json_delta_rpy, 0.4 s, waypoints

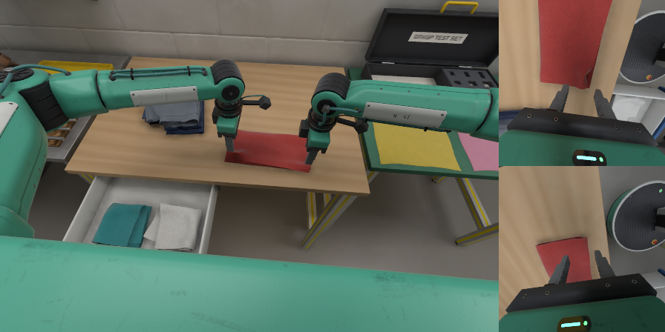R 539 -131 888, 0 1 -100, -100 6 0, 50. L 567 96 887, 0 0 -100, -100 6 0, 50. Base. Head 5 57. Camera 126 6 1437, 54 5 -84, 9 -100 0

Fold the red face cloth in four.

{"right": {"position": {"x": -0.8, "y": -27.6, "z": 18.8}, "rotation": {"roll": 0.0, "pitch": 0.1, "yaw": 4.0}}, "left": {"position": {"x": 4.2, "y": -0.2, "z": 0.0}, "rotation": {"roll": 0.1, "pitch": -0.4, "yaw": 12.3}}, "base": {"forward": -0.1, "left": 0.0, "turn_left": 0.0}}
